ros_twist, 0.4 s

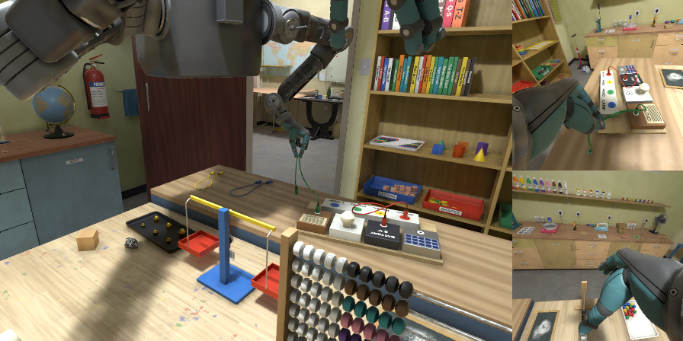R 616 -205 565, 10 44 -89, 98 -19 1, 96, tips 15 -12 123, 21 106 124, 4 106 125, -13 107 122. L 64 352 207, 29 -33 -90, -74 -67 1, 0, tips 15 -39 125, 16 -53 126, 7 -45 63, -11 -43 55. Base. Camera 801 -549 539, -69 64 -33, 68 74 2

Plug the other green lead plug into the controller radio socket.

right_twist: {linear: {x: 0.000, y: 0.000, z: 0.000}, angular: {x: 0.00, y: 0.00, z: 0.00}}
right_gripper: {position: 0.096}
right_thumb: {thumb_x: 0.000, thumb_y: 0.000, thumb_z: 0.000}
right_index: {index_x: 0.000, index_y: 0.000, index_z: 0.000}
right_middle: {middle_x: 0.000, middle_y: 0.000, middle_z: 0.000}
right_ring: {ring_x: 0.000, ring_y: 0.000, ring_z: 0.000}
left_twist: {linear: {x: 0.000, y: 0.000, z: 0.000}, angular: {x: 0.00, y: 0.00, z: 0.00}}
left_gripper: {position: 0.000}
left_thumb: {thumb_x: 0.000, thumb_y: 0.000, thumb_z: 0.000}
left_index: {index_x: 0.000, index_y: 0.000, index_z: 0.000}
left_middle: {middle_x: 0.000, middle_y: 0.000, middle_z: 0.000}
left_ring: {ring_x: 0.000, ring_y: 0.000, ring_z: 0.000}
cmd_vel: {linear: {x: 0.000, y: 0.000}, angular: {z: 0.000}}
